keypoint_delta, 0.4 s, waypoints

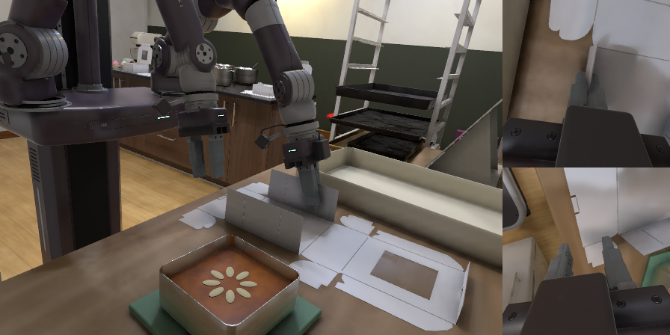R -64 243 641, 18 96 -22, 78 -27 -56, 40. L 154 275 624, 29 93 -21, -58 0 -81, 4. Base. Camera 312, 3 33 94, 100 -9 0

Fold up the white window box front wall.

L522484485471511526466511519 B500500500
